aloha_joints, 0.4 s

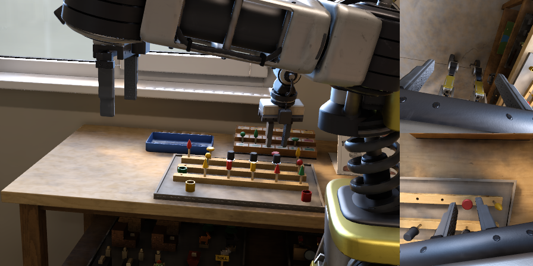R joints 60 121 -108 123 -119 44 -90, 144 -529 86, 6 -19 -98, -96 -29 0, 33. L joints 101 27 -86 104 -78 96 -102, 399 64 314, 0 0 -100, 0 -100 0, 110. Torso joints 460. Base. Camera 148 847 502, 14 -95 -28, -99 -16 4
[1.758, 0.470, -1.498, 1.811, -1.370, 1.683, -1.783, 1.00, 1.040, 2.104, -1.877, 2.148, -2.075, 0.765, -1.574, 0.30, 0.460, 0.000, 0.000, 0.000]

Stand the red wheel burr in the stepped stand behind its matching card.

[1.757, 0.471, -1.498, 1.812, -1.371, 1.682, -1.783, 1.00, 1.058, 2.092, -1.907, 2.144, -2.096, 0.763, -1.559, 0.30, 0.461, 0.000, 0.000, 0.000]
